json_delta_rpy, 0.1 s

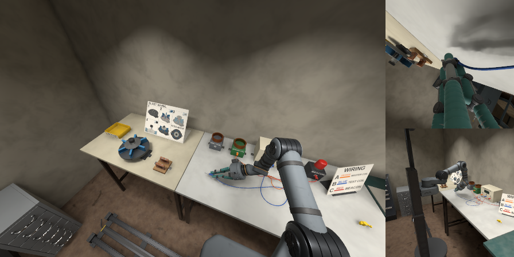R 507 244 50, -7 81 -58, 5 -58 -81, 16. Base. Camera 21 200 840, 71 29 -64, 37 -93 0

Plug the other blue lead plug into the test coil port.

{"arm": {"position": {"x": 7.6, "y": 1.7, "z": 7.6}, "rotation": {"roll": -0.1, "pitch": 0.0, "yaw": -3.9}, "grip": 0.00}}
